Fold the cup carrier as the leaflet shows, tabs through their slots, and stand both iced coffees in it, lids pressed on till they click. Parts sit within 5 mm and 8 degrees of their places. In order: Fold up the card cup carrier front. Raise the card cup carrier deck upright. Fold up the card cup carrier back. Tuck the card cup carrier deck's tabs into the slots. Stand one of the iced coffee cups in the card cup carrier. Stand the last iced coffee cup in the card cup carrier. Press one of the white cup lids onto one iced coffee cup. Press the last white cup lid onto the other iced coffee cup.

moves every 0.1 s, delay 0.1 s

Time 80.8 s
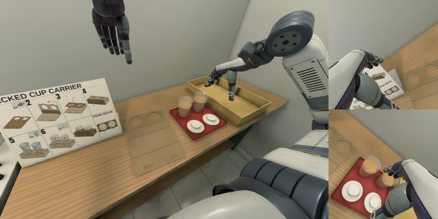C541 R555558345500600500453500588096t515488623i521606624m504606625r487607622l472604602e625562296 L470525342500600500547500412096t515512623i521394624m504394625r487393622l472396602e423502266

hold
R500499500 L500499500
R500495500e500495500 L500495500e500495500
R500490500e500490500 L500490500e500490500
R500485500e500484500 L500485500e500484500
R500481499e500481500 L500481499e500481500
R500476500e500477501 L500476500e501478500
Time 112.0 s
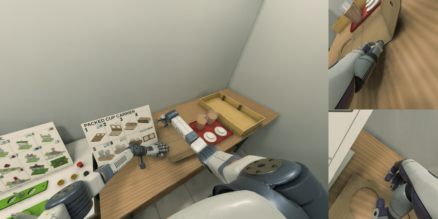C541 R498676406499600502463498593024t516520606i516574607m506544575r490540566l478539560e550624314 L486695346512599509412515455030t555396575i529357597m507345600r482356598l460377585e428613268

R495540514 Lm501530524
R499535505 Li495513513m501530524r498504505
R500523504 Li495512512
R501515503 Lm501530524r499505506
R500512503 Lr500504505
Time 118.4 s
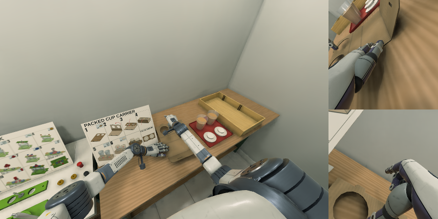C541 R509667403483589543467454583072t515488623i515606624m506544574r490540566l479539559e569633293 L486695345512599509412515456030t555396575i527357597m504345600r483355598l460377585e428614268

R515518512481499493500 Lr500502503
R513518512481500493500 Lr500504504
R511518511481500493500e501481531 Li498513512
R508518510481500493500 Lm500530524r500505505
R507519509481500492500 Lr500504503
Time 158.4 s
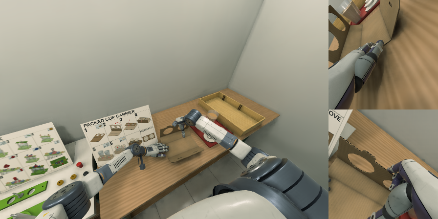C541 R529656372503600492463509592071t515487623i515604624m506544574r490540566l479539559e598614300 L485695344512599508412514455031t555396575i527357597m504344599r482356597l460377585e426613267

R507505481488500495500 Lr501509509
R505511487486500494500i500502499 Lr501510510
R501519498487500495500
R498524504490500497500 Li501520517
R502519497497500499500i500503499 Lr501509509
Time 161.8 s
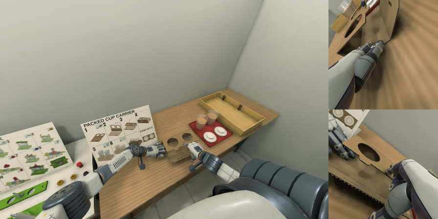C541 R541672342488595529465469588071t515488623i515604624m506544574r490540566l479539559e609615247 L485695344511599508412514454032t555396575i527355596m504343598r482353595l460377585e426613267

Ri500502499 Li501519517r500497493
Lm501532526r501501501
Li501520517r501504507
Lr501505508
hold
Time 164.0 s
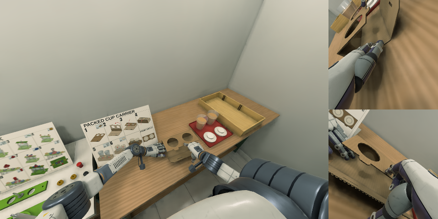C541 R541672342488595529465469588072t515488623i515605624m506544574r490540566l479539559e609615247 L485695344512599508412514454031t555396575i527356596m504344598r482354596l460377585e426613267

hold
Ri500505497 Li501523519r500506506
hold
hold
Lr500506506
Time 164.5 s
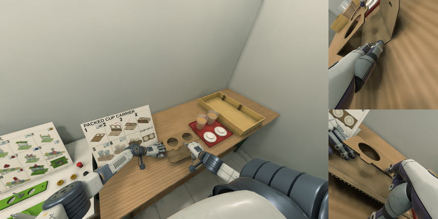C541 R541672341488595529465469588073t515488623i515608623m506544574r490540566l479539559e609615247 L485695344512599508412514454031t555396575i527356597m504344599r482355597l460377585e426613267

Li501524519
Lr500506507
Lr500507507
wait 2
Lr501507507l501499499
Ri500503498 Li500523519r501507508
Ri500503498
Ri500503498
Ri500503498 Lr500507507
Ri500502498 Ll501499499
hold
Ll501499498
R499500504498500499500
R497495509495500498500
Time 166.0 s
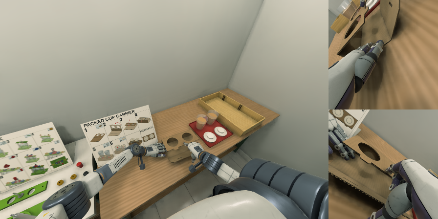C541 R541672342489595528465469588073t515488623i515608623m506544574r490540566l479539559e609615247 L485695344512599508412514454031t555396575i527357597m504344599r482355597l460377585e426613267

R495489514490500496500
R492484520486500495500 Lr501507508l501498498
R491481524484500494500
R489479528483500493500
R488481529483500493500 Lr500507507l501499499
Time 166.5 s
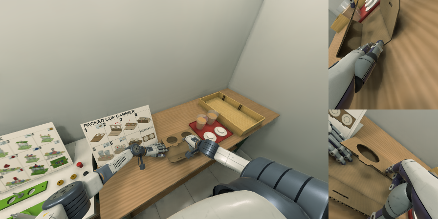C541 R538663349497600508463492593073t515488623i515607623m506544574r490540566l479539559e613610273 L485695344512599508412514454031t555396575i527357597m505344599r483355597l460377584e426613267

R488486531483500493500 Ll501499499
R488493532483500493500 Ll501500500
R488500532485499494500
R489507529487499495500 Ll500500501
R491511521491500497500 Li500523518
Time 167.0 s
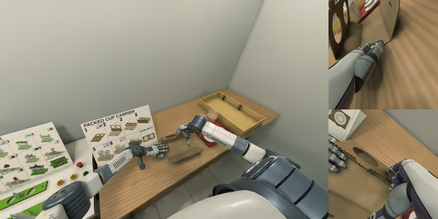C541 R533660362507598482463520591073t515488623i515607623m506544574r490540566l479539559e603610297 L485695344512599508412514455031t555396575i527357597m504344599r482355597l461376584e426613267

R494512512495500498500 Ll499501501
R500510501i500501499 Ll499500499
R504508491501500500500i500499500 Ll499500500
R508508483e517493486
R509510479501500501500
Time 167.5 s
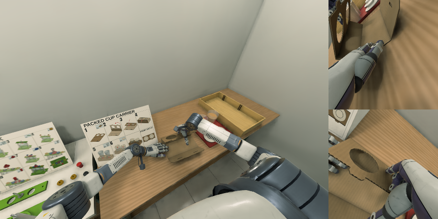C541 R533663361509597479463522590072t515488623i515606623m506544574r490540566l479539559e603611297 L485695344512599508412514455031t555396575i526357597m504345599r482355597l461377585e426613267

R509512479501500501500 Lr501507507l499502501
R509514480501500501500 Ll498502502
R508514482501500500500 Ll498500500
R507513484501500500500i500499500 Li501522518l499499498
R505510487
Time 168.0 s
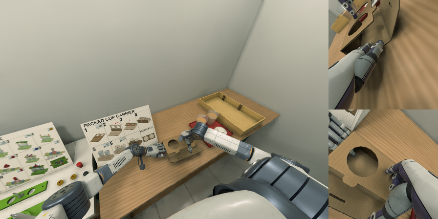C541 R537667350507598483463518591071t515488623i515605624m506544574r490540566l479539559e610608289 L485695344512599508412514455031t555396575i526357597m504345599r482356598l460378586e426613267

R504508492501500500500 Lr501506507l500499499
R502506497i501502499
hold
Li501522518r501506506l500500499
Ri500503498 Ll500499498
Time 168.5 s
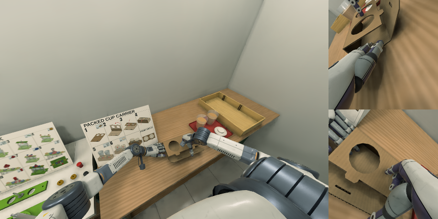C541 R539669348507599485463517591071t515488623i515603624m506544574r490540566l479539559e612607286 L485695344512599508412514455031t555396575i527357597m504345599r482355598l460377585e426613267

Ll500500499
R499502502500500501500i500504498 Ll500500501
R500500500503500502500
R501499498507500503500i500504498
R502499495511500505500i501504498 Li501521518
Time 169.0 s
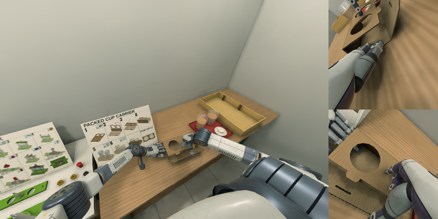C541 R539668347504599490462511592071t515488623i515605624m506544574r490540566l479539559e613606283 L485695344512599508412514455031t555396575i527357597m504345599r482355597l460377585e426613267

R503501493515500506500i501505498
R503505492517500507500
R503508492517500507500i500504498
R503511493517500507500i500504498 Li501521517
R503511493515500506500
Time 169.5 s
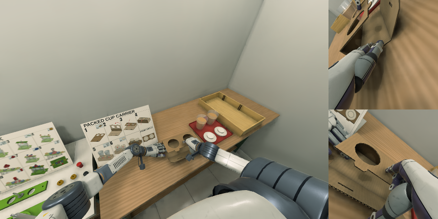C541 R540670344493598517463482591073t515488623i516608623m506544574r490540566l479539559e614610261 L485695344512599508412514455031t555396575i527357597m504345599r483355597l460377585e426613267

R502510495512500505500
R502507497507500503500
R501505500503500501500
Ri499501499
hold
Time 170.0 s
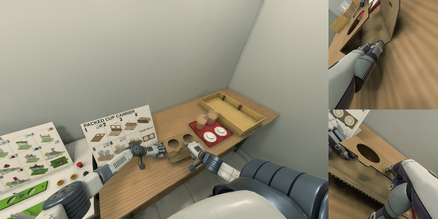C541 R541672342488595529464469588073t515488623i515609622m506544574r490540566l479539559e611613249 L485695344512599508412514455031t555396575i527357597m504345599r482355597l460377585e426613267

hold
hold
R497502502500505500500
R494502501500511500500
R490502500500516500500e462528473
R488502500500519500500e453530472
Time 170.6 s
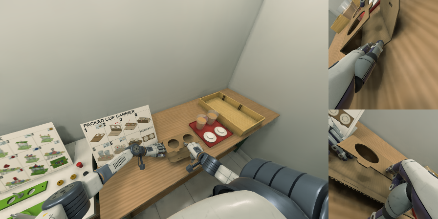C541 R539672341492595531475468592073t515488623i515608623m506544574r490540566l479539559e602620243 L485695344512599508412514455031t555396575i527357597m504345599r483355597l460377585e426613267

R488503501500521500500i500501499
R488503502500521500500
R488502502500520499500e451521487
R487502503500520499500e463516499 Li500520517r500506506
R488502504499520500500e473514510
